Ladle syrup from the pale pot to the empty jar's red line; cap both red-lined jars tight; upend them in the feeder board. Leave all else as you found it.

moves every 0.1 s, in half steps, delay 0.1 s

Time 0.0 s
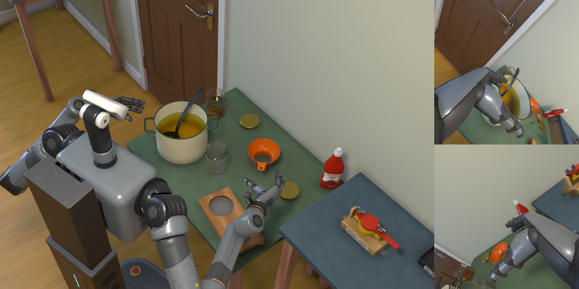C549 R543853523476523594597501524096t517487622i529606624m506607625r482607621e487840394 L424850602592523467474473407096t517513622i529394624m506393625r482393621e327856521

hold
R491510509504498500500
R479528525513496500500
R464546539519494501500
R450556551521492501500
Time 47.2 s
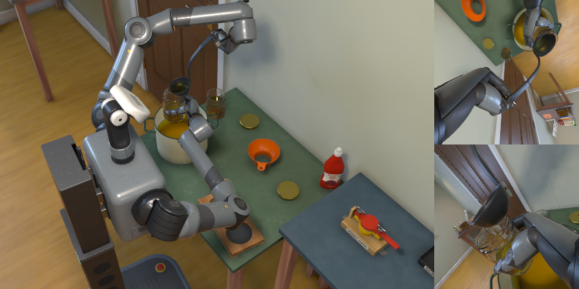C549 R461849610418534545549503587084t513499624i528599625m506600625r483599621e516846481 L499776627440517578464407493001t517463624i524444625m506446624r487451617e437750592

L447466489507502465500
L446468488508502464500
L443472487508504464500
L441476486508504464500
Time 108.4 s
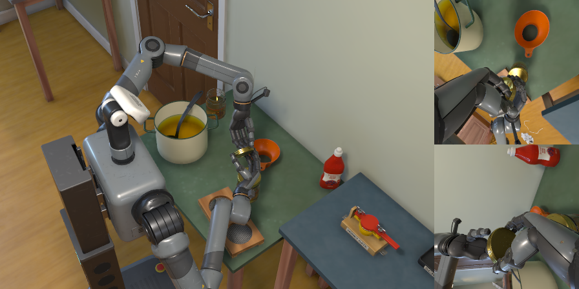C549 R527850547463455581575537555081t515499624i528596625m506599625r483592621e490866412 L534838552533549420543416466005t517464623i525439624m506446624r487445622e445783607

Lt500515500i501485500m500485500r498483499
Rt506544496m500483499 Lt500518500i502483500m500483500r499484500
Lt500518500i502483500m500481500r499484500
Lt500519500i502483500m500480500r499484501
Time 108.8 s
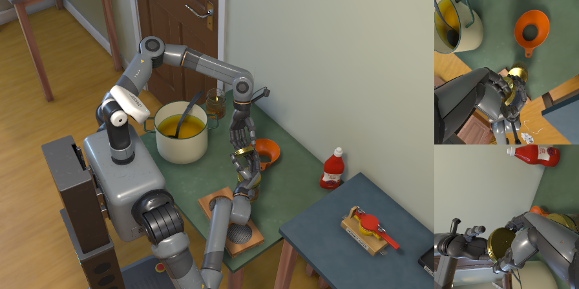C549 R527850547463455581575538555081t515499624i528596625m506599625r483592621e490866412 L534838552533549420543416466036t517479623i526423625m506429624r485428621e445782607

Lt500518500i501485500m500480500r498482500
Lt500517500i502483499m500482500r498483499
Lt500516498i501487499m500483500r498481499
hold
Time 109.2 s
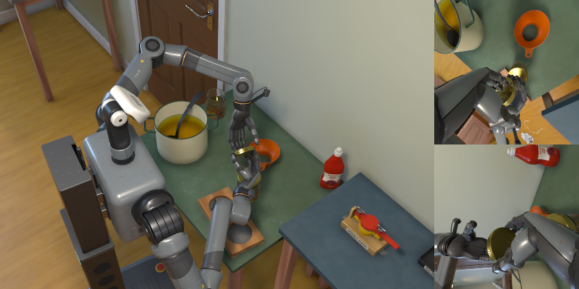C549 R527850547463455581575538555081t516499625i528597625m506599625r483592621e490866412 L534838552533549420543416466083t517502624i528402625m506404624r483406621e445782607

Lm500495500
hold
hold
hold
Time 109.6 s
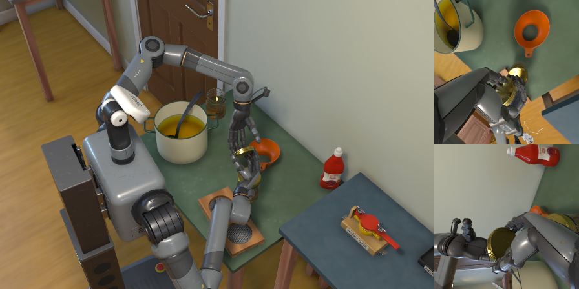C549 R527850547463455581575538555081t516499625i528597625m506599625r483592621e490866412 L534838552533549420543416466096t517512622i529394624m506393624r482393621e445782607

hold
hold
hold
Rt506543496
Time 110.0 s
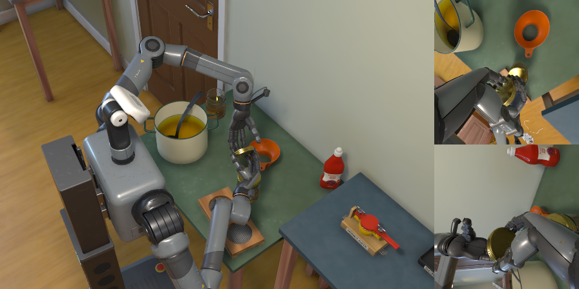C549 R527850547463455581575538555081t516499625i528597625m506599625r483592621e490866412 L534838552533549420543416466096t517513622i529394624m506393624r482393621e445782607

hold
Le503524505
Le503544510
L502500499e503552510
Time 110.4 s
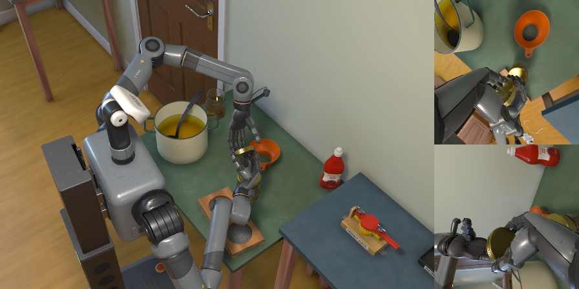C549 R527849547463455581575538555082t518499625i528597625m506598624r483592621e490866412 L534838552533550420543416466096t517513622i529394624m506393624r482393621e445784608

L502498499499500498500e504554507
Le503554505
L502498499e505552502
Le507554501
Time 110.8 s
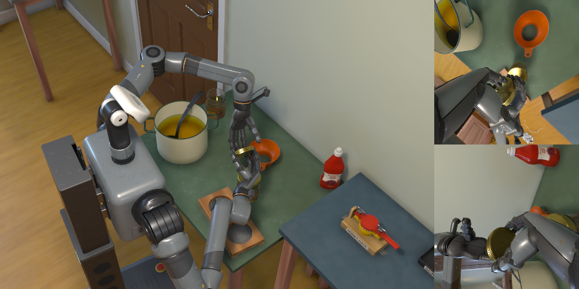C549 R527850547463455581575538555081t518499625i528597625m506598624r483592621e490865412 L534838552533549420543416466096t517513622i529394624m506393624r482393621e446796609

L502498499e507558496
Rt503543496m499483500 Le508560494
L497494506e500550496
L491486525501500497500e488518504
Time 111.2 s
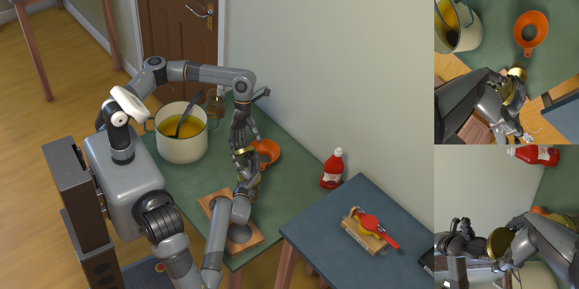C549 R527849547463455581575538555081t518499625i528597625m506598625r483592621e490866412 L534838552533550420543416466096t517513622i529394624m506393624r482393621e447808609

R498500501 L483478545504498495500e469496514
L475478565511496494500e458478520
L470484577516492492500e444474522
L468490582525490487500
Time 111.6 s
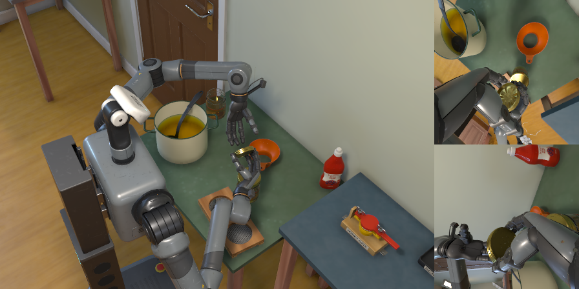C549 R527850547463455581575538555082t517499625i528597625m506598625r483592621e490866412 L530835561535552422542417464096t517513622i529394624m506393624r482393621e441809611

L467496583530488484500
L463500585532490483500
L459500587532492483500
L456502588532492483500
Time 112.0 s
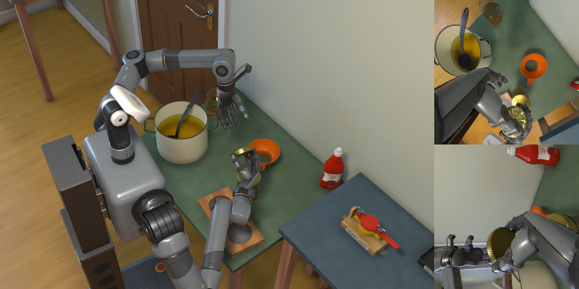C549 R527850547463455581575538555082t517499625i528597625m506598625r483592621e490866412 L523834580548562437536421450096t517513622i529394624m506393624r482393621e426803615

L453500588532494483500
L451502587532496483500
L449502588532498483500
L445504590532500483500
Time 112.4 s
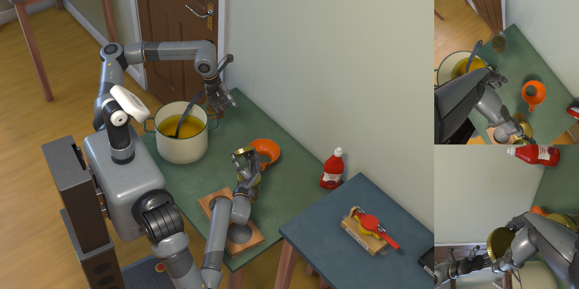C549 R527850547463455581575538555082t517499625i528597625m506598625r483592621e490866412 L513834600558568455529431434096t517513622i529394624m506393624r482393621e406795615

L443506590532500483500
L443510590532500483500
L443512590531502482500
Rt503543496i498472500 L442514589529504482500
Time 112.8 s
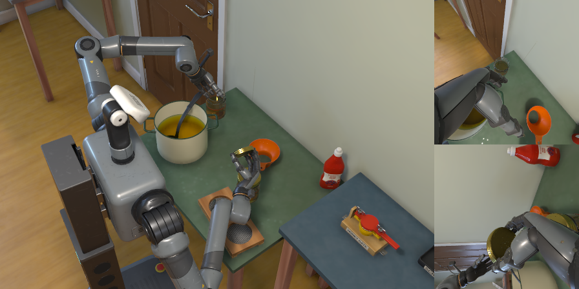C549 R526849547463455581575538555082t517499625i528597625m506598625r483592621e490866412 L502835620567569473522447418096t517513622i529394624m506393624r482393621e387782607

L444518588529506482500e460452453
L448522586530508480500
L450526585529510478500
L452534581529510478500
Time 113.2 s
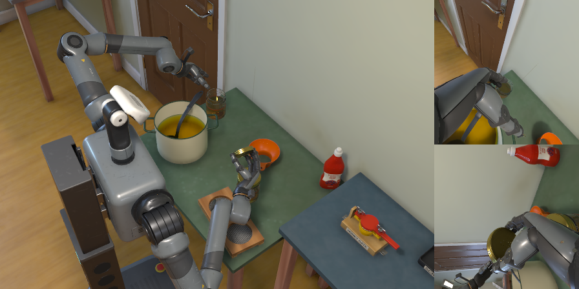C549 R527850547463455581575538555081t516499624i528596625m506598625r483592621e490866412 L490839640575564485511465407096t517513622i529394624m506393624r482393621e379771597

L457540574528510476500
L464546569526512475500
L472554564524514476500
L479564559523516475500
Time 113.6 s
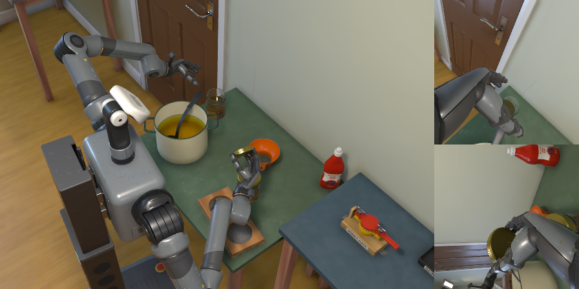C549 R527849547463455581575538555081t516499624i528596625m506598625r483592621e490866412 L481847656584554491499485401096t517513622i529394624m506393624r482393621e378772598

L487576552521518475500
L501590540514518479500
L513598525507518483500
L526600511501518488500
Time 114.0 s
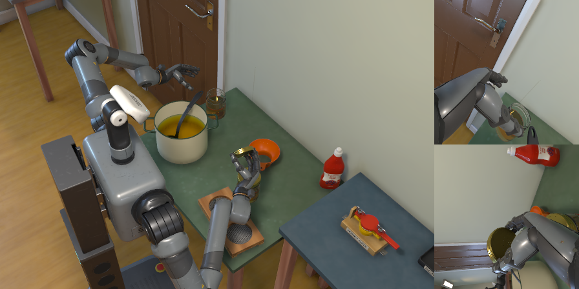C549 R526849547463455581575538555081t516499624i528596625m506598625r483592621e490866412 L478863667590542486484501401096t517513622i529394624m506393624r482393621e384788607

L534594500496516493500
L534580496494514497500
L525558496496508500500
L512528498498504501500
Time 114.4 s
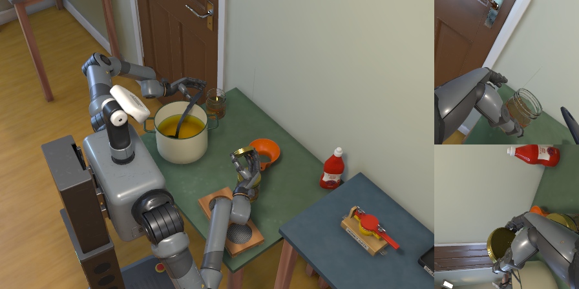C549 R527850547463455581575538555081t516499624i528596625m506598625r483592621e490866412 L484883668589536473470501404096t517513622i529394624m506393624r482393621e394808613

hold
hold
Rt505542497m499483500
L500500500
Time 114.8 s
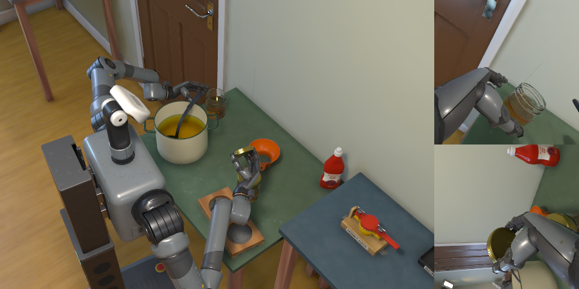C549 R526849547463455581575538555081t516499624i528596625m506598625r483592621e490866412 L486886668589536471469500405096t517513622i529394624m506393624r482393621e396811613

hold
L501500502
hold
L500500500
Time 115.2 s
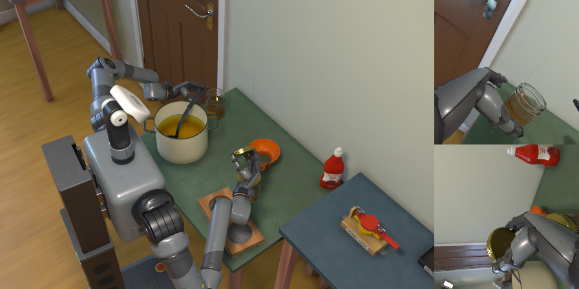C549 R527850547463455581575538555082t517499624i528596625m506598625r483592621e490866412 L486886668589536471469500405096t517513622i529394624m506393624r482393621e396811613

hold
hold
hold
hold
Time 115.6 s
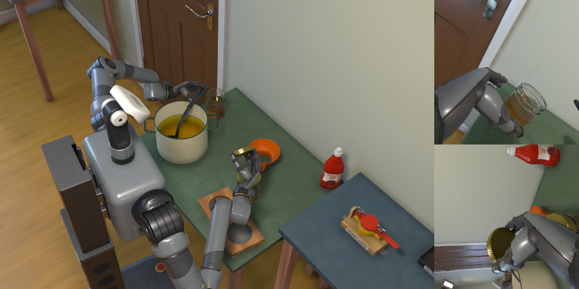C549 R527850547463455581575538555082t517499624i528596625m506598625r483592621e490866412 L486887668589536471469500405096t517513622i529394624m506393624r482393621e396811613

hold
hold
hold
hold
